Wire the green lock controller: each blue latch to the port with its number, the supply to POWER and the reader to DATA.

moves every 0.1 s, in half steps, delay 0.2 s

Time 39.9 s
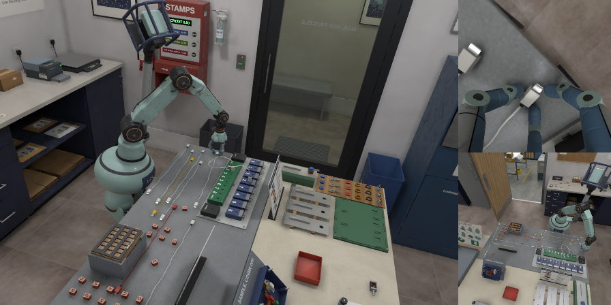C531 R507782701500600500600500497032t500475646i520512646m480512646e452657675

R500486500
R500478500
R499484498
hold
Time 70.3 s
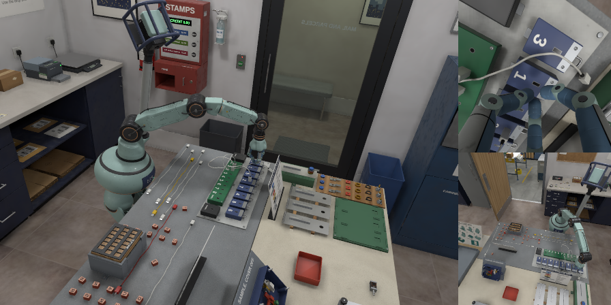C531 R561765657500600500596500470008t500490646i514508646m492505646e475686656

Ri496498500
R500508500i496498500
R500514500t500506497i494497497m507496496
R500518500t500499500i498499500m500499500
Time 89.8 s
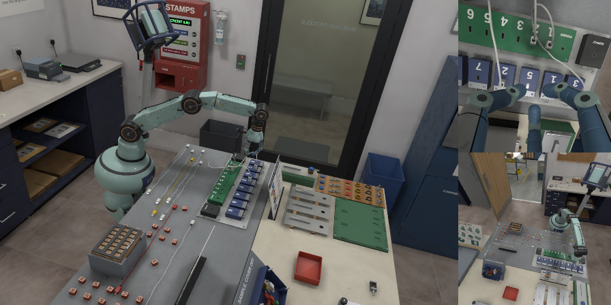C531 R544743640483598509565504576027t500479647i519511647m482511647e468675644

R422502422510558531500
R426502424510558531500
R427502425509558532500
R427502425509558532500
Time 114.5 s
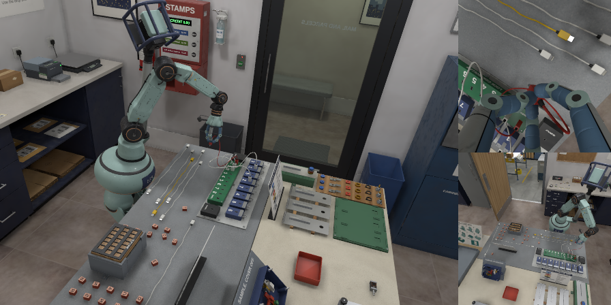C531 R500748680492598482529520593005t500495642i514500645m488502646e435644664

R609504508551498483500
R611504508548498483500
R606510508544500484500
R588534505538500486500
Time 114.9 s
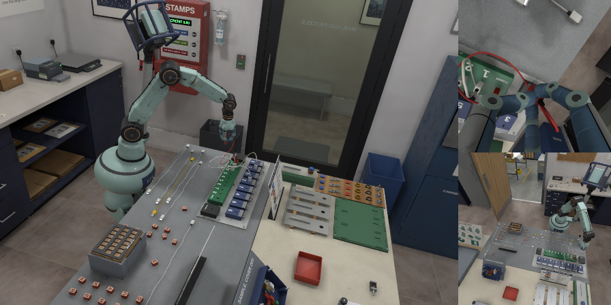C531 R522748684503598520528480594005t500495642i514500645m488502646e445650659

R567558502531500487500
R538568499519502492500
R513566497509502495500
R502548496
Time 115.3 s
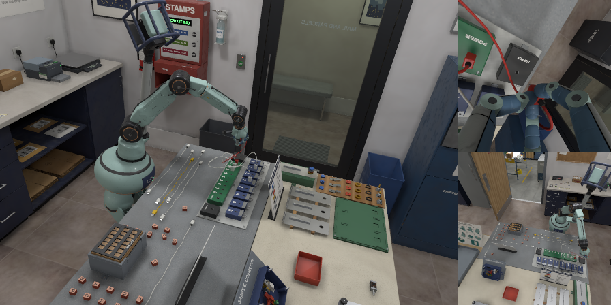C531 R539756687511589544525455586005t500495642i514500645m488502646e457660656

R500530497502500499500
R500516500
hold
hold
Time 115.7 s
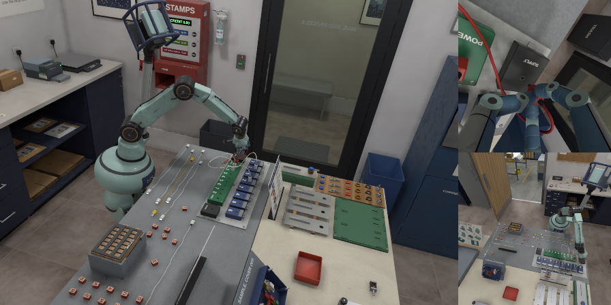C531 R540765686512588546525452584005t500495642i514500645m488502646e460663655

hold
R500502497
R500506494
R501510492
R500510494
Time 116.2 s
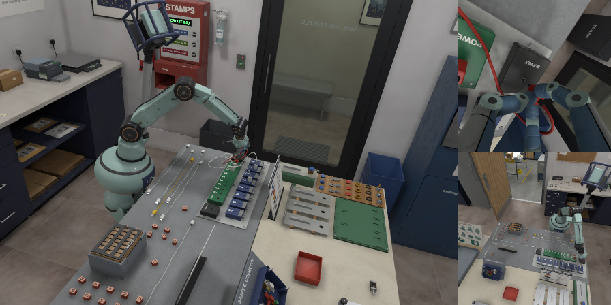C531 R540766686512588546525452584005t500495642i514500645m488502646e460663655

R500508497
R500508497498500501500
R499508498
R500508500
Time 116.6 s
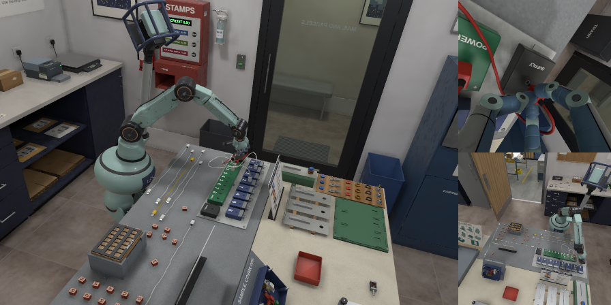C531 R540767685512588546525452584005t500495642i514500645m488502646e461664655

R500508500502500499500
R500510500506500498500
R499508498506500498500
R499510498504500499500
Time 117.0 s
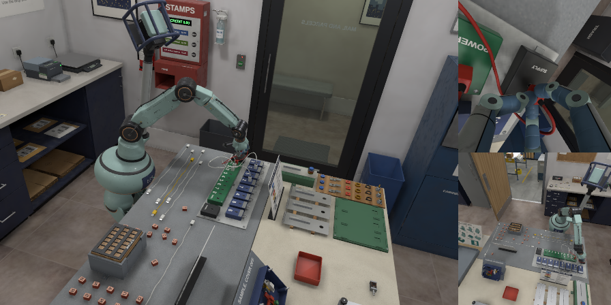C531 R540769685512588546525452584004t500495641i514500645m488503646e462665654

R500510500
R500512500
hold
R500508503
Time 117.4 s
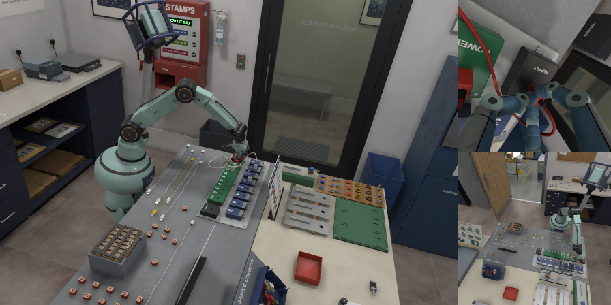C531 R540770685513586549524449583004t500496641i514500645m489503646e462665653

hold
hold
R498504501t500511493i471491481m529486479
R496500501t500510494i473491482m528487480
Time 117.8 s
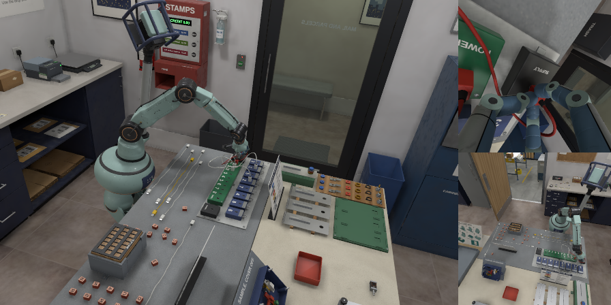C531 R540770685513586549524449583004t500496641i514500645m489504646e462665653

R498500501499502498500t500504497i479495488m520491486
R498500501t500492502i493503497m505500496
Rt500484505i504509501m494506500
Rt500484505i505511502m493508501
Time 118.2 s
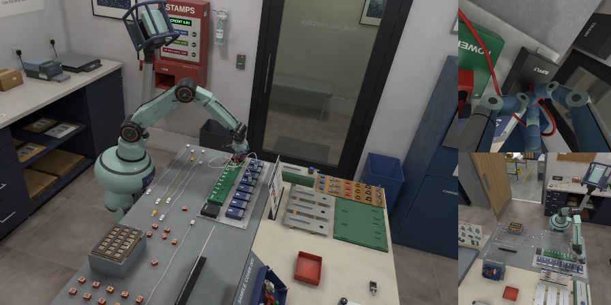C531 R540770685514586549525449583005t500495642i514500645m488503646e461664654

Ri507509502m494507501
R500500500t500496501i503506501
Ri501502500m499501500
R500500500497500503500i499500500
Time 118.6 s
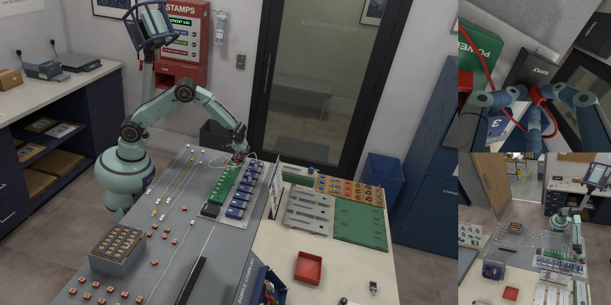C531 R540770685514586549525449583027t500479646i519510646m481511647e461664654

R500494503482500507500m501499500
R501486507464498510500
R501482510455498512500
R501482510453500513500
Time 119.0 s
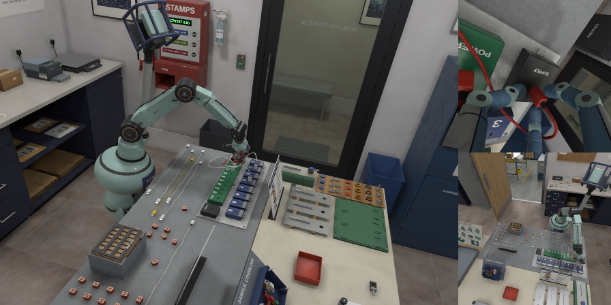C531 R540769685511591541526458587028t500478647i519511647m481511647e461664657

R502484509453502513500
R502486509456500510500t500505500i496498500m504498500
R502490506472500508500
Rt500505500i496497500m504498500
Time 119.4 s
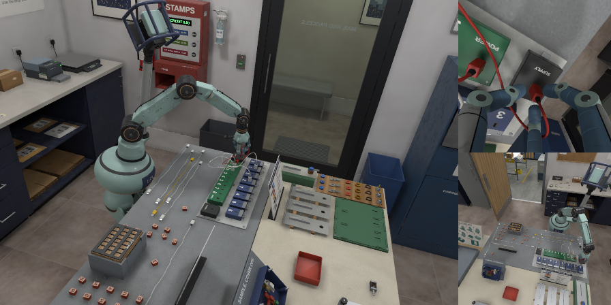C531 R540766686502600508528492596027t500478647i519511647m482510647e462666667

Rt500505500i496497500m504497500
Rt500505500i496497500m504497500
Rt500505500i495498500m504497500
Rt500502500i497499500m502499500
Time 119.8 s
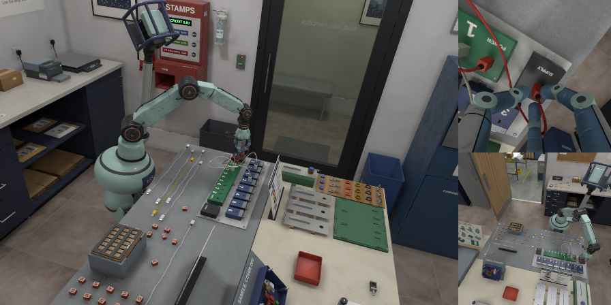C531 R540765686500600500528500596015t500485647i514508647m487508647e463667668

Rt500505498i494497497m507497497
Rt500501500i499499500m501500500
Rt500507497i492495496m508495496
R500502500t500504498i494497497m506497497
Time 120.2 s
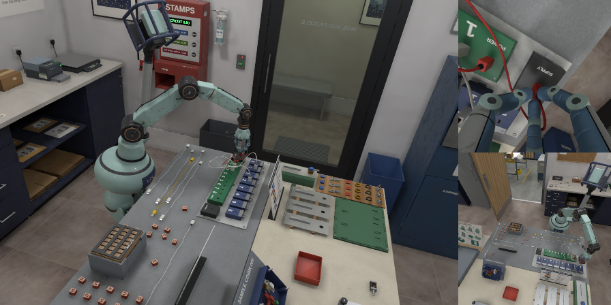C531 R540765686500600500528500596007t500489646i510506646m490505646e463667668

R500508500i494497497
R500514500t500498501i501501501m499502501
R500520500t500498502
R500524500i501502502m499502502
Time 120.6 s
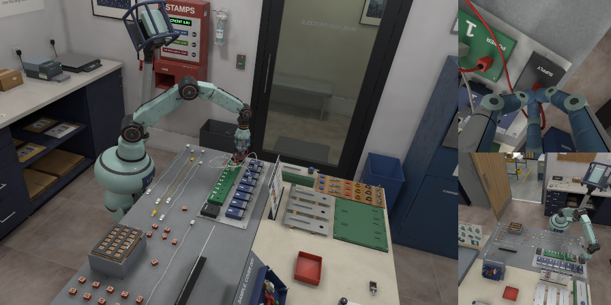C531 R540765686500600500528500596001t500492645i508504645m492503645e463667668

R499528498
R499532498498500501500i500503502m499504503
R498530501i501504503
R498532501i501505503m499506503
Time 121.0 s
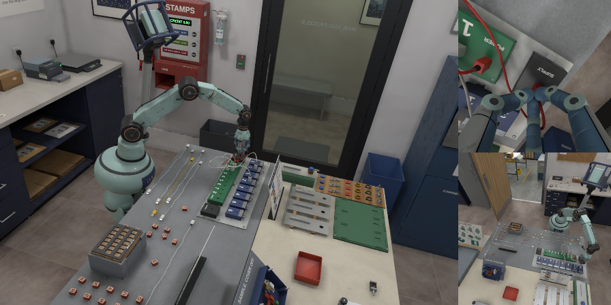C531 R540767686500600500528500596003t500490647i508502645m491502645e464668668

Ri501506503
R498532501m500507503
Ri501507504m500508504
Ri501508504m500509504
R498530501
R498516501498500501500i502509504m499510504
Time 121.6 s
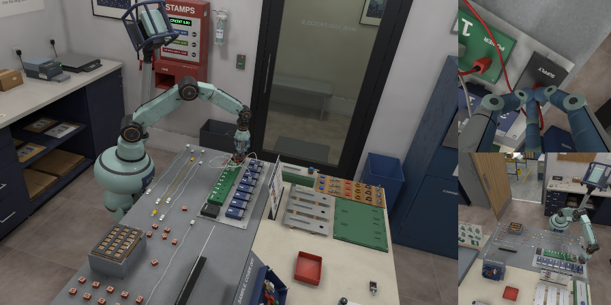C531 R540767686501600500528500596003t500490647i508502646m491502646e463668668

R497502503t500495500i507512504m494513504
R497500503t500489500i514515503m488517503
R498502504500500500500i515514501m487516501
Ri508503499m488512500
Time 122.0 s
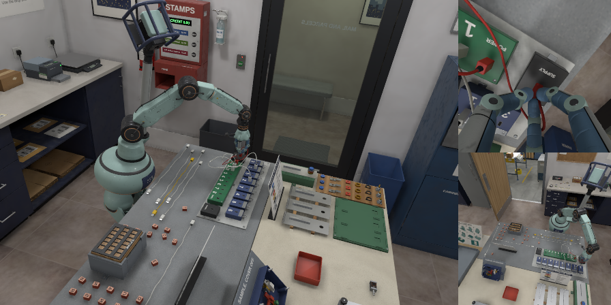C531 R540767686501600500528500596016t500485647i513512649m488510648e463667668

Ri501496498m492505499
Ri497493498m495501499
R500498500m497498499
R500484500m499497499
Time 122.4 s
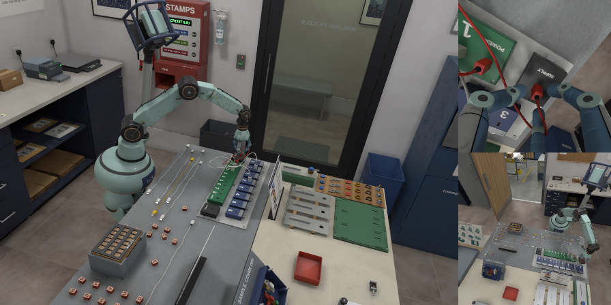C531 R539767686501600500528500596034t500479647i520513647m477519648e463667668

R500466500m501496500
R500434500497502500500m502496500
R496410495496502501500m503496500
R481408477493502504500m503496500
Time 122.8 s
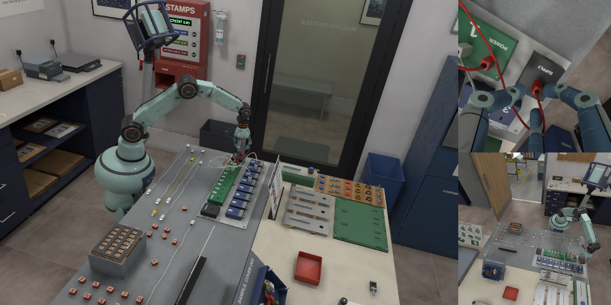C531 R539762686501600499529500596030t500479647i518511647m477515647e461665668

R465422451488502505500m503497500
R445454426485502507500
R433486410482502510500
R427502404479502510500
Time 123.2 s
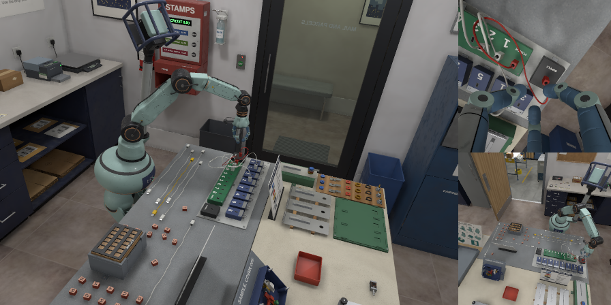C531 R532743676498600491530509595027t500479647i518511647m481511647e452655664

R429502403478504508500m501500500
R429502403476504509500
R427502404475504511500
R428502401475504511500
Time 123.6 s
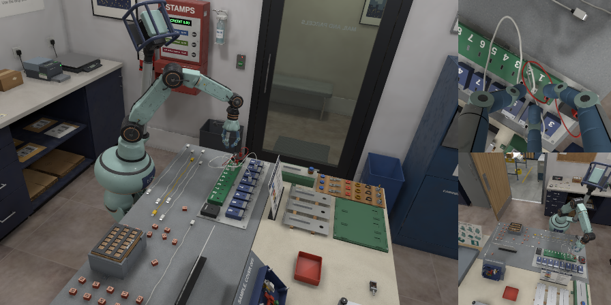C531 R516743655492597476531525592026t500479647i518511647m482511647e442648659

R429502403475504511500
R427502404473504512500
R427502404473504512500
R428502401473504512500
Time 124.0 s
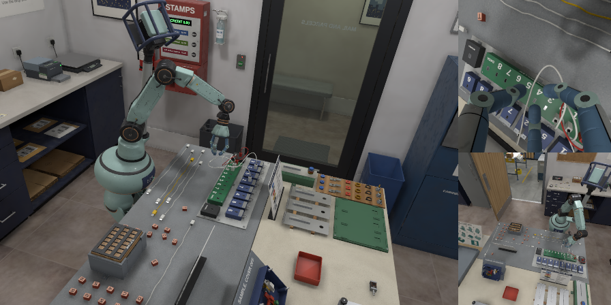C531 R500743633484590460531543584026t500479647i518511647m482511647e435643655

R429502403473504512500
R429502403473502512500
R429504403472502510500
R427506404474504509500
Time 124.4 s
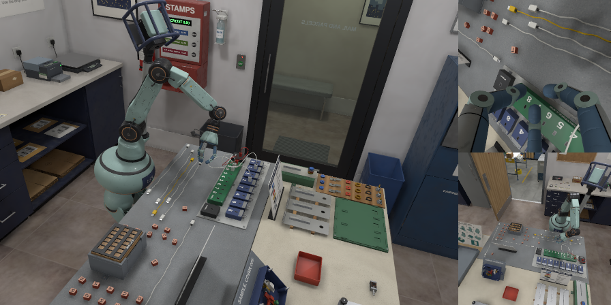C531 R484742612476579444529561574026t500479647i518511647m482511647e430641651

R427510404476504509500
R428516401476504509500
R430528404476504509500
R434546412479502510500
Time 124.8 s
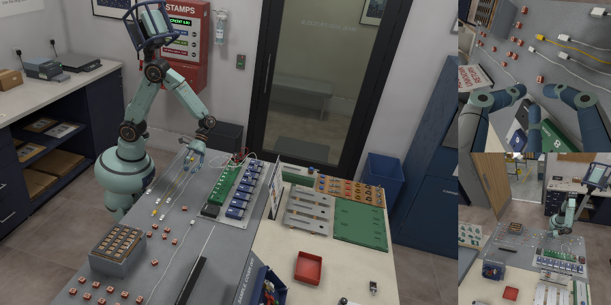C531 R468744590469567432527575561026t500479647i518511647m482511647e428641647

R440564420481502508500
R449580430482502507500
R461592441485502504500
R474588457490500503500
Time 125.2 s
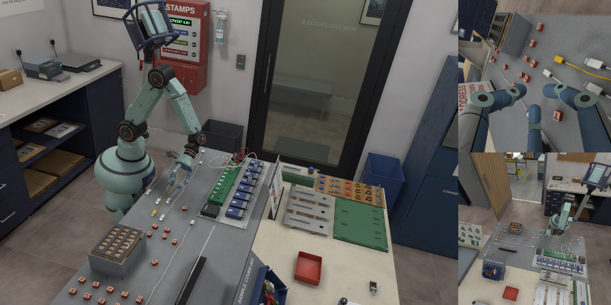C531 R455756573464554424523584549026t500479647i518511647m482511647e438647638

R484576472
R490556485498500501500
R496536493
R497518497
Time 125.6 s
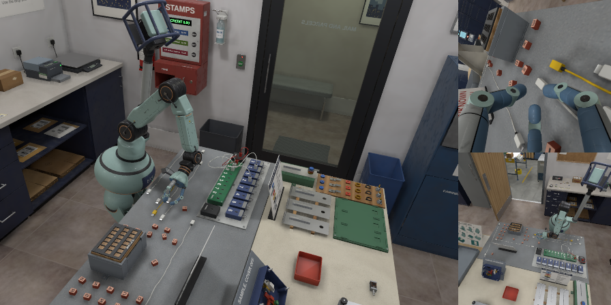C531 R451772566463550422521587545026t500479647i518511647m482511647e450659629

R499506498
hold
hold
R495502481
R489506462500502500500
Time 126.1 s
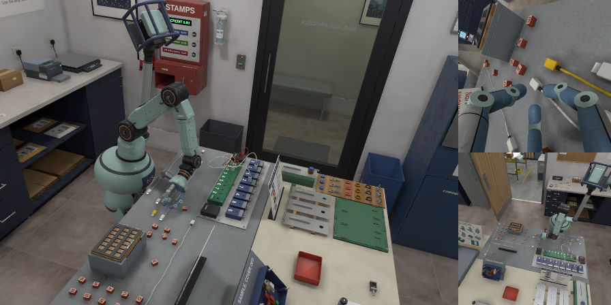C531 R451774565463550422521587545026t500479647i518511647m482511647e451660628

R488512458
R492518462
R492522472
R495522481t500506500i495497500m505497500
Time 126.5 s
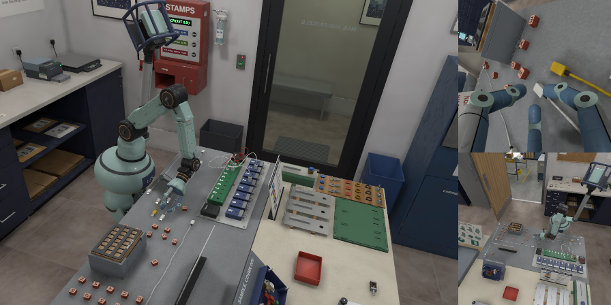C531 R449776558462550422522587545026t500479647i518511647m482511647e451663623

R497520490i491495500
R499516496t500506500i496497500m505497500
R500512500t500502499i499499499m502499499
R500508500t500506496i492496495m509496495
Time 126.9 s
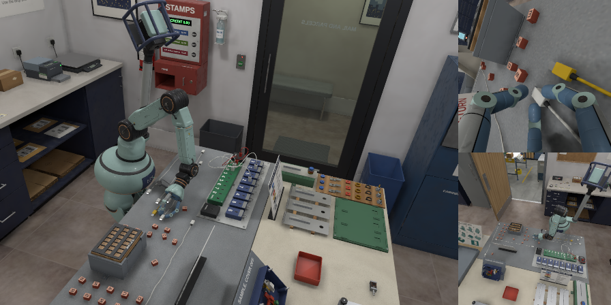C531 R448780554462550422522587545017t500484647i514508647m485508647e453666619

R500506500t500514492i482491488m519491488
R500506500t500520488i473487481m528487480
Rt500517490i472488480m529488480
R500500500t500513492
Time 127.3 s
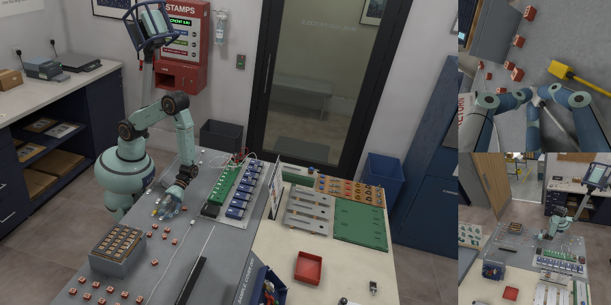C531 R448782554462550422522587545007t500493642i513503645m487503645e454668619

R500490500i472490481
R500480500
R500468500m528489480
R500462500
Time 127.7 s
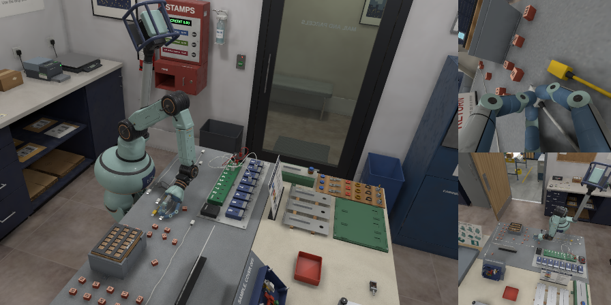C531 R448781554462550422522587545005t500495642i513502644m487503645e452666620

R500458500
R500462500
R500476500
hold
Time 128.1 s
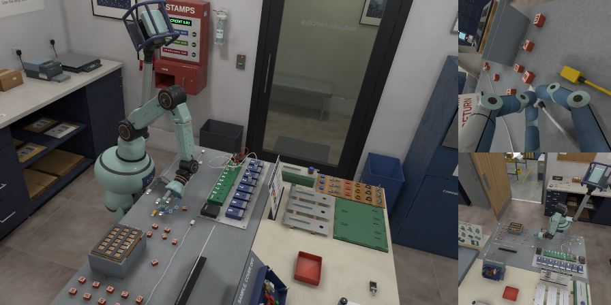C531 R448773554462550422522587545005t500495642i513502644m487503645e448659623

hold
Ri472491481m529490480
R500498500
R500486500
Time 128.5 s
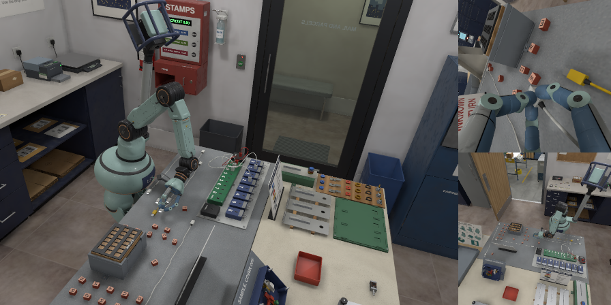C531 R448771554462550422522587545005t500495642i513502644m487503645e447659623

R503470503502500499500
R513446515507500496500
R526428528516500494500
R540424542524500491500
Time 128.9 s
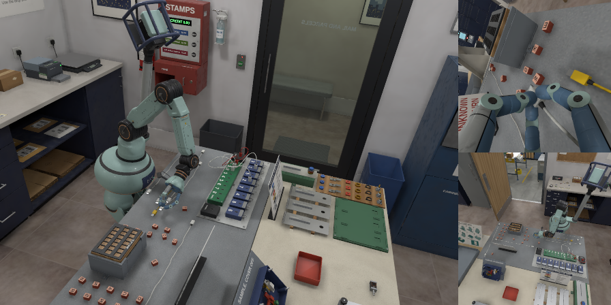C531 R449764555463552423523586547005t500495642i513503644m487503645e442654627

R549430553528498490500
R561446564531498490500
R566466570534498487500t500511493i471491480m530491479
R570480574538498486500
